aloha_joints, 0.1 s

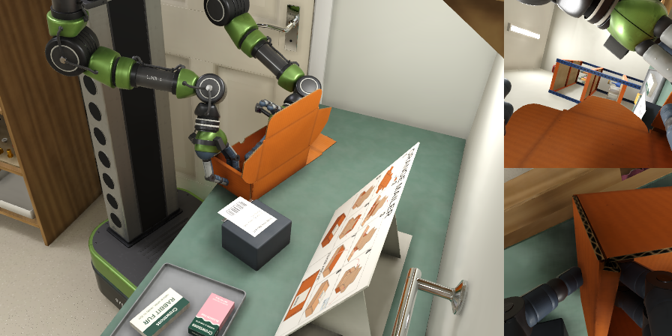R joints -34 -12 96 -34 -87 -47, 403 -83 37, 34 19 -92, -5 98 18, 3, tips 0 -11 143, 12 10 145, -12 9 145. L joints 2 -2 68 69 -81 -102, 432 -2 157, 15 -95 29, -11 -30 -95, 126, tips 0 75 145, 12 -74 147, -12 -75 146. Torso joints 745. Base. Camera 1133 -834 908, -51 59 -62, 75 67 2
[0.032, -0.026, 1.188, 1.205, -1.406, -1.782, 1.00, 0.000, 0.075, 0.145, 0.012, -0.074, 0.147, -0.012, -0.075, 0.146, -0.595, -0.211, 1.670, -0.602, -1.510, -0.812, 0.03, 0.000, -0.011, 0.143, 0.012, 0.010, 0.145, -0.012, 0.009, 0.145, 0.745, 0.000, 0.000, 0.000]

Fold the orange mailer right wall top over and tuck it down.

[-0.058, -0.039, 1.197, 1.260, -1.260, -1.886, 1.00, 0.000, 0.074, 0.145, 0.012, -0.074, 0.147, -0.012, -0.074, 0.146, -0.593, -0.210, 1.664, -0.601, -1.507, -0.813, 0.00, 0.000, 0.005, 0.135, 0.012, -0.003, 0.140, -0.012, -0.007, 0.137, 0.745, 0.000, 0.000, 0.000]
